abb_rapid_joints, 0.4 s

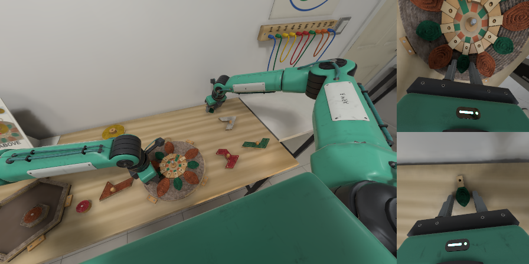R joints 98 46 -117 86 -94 51 34, 719 -316 817, 33 7 -94, 17 -99 -1, 47. L joints 82 35 -97 131 74 -80 -154, 394 70 826, 4 -12 -99, -95 -32 0, 30. Torso joints 555. Base. Camera 129 -26 1343, 62 -22 -75, -33 -94 0
T_ROB_R: MoveAbsJ [97.9,46.0,-117.3,86.3,-94.0,51.3,33.8], vmax, fine, tool0;
T_ROB_R: g_MoveTo 47.5;
T_ROB_L: MoveAbsJ [81.9,35.0,-96.5,130.9,74.4,-79.6,-154.4], vmax, fine, tool0;
T_ROB_L: g_MoveTo 30.5;
Set_torso [555.0];
Set_base [0.0,0.0,0.0];

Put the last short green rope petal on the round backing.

T_ROB_R: MoveAbsJ [97.8,46.0,-117.2,86.1,-93.7,51.2,33.0], vmax, fine, tool0;
T_ROB_R: g_MoveTo 28.5;
T_ROB_L: MoveAbsJ [81.8,34.9,-96.6,130.8,74.3,-79.6,-154.4], vmax, fine, tool0;
T_ROB_L: g_MoveTo 45.5;
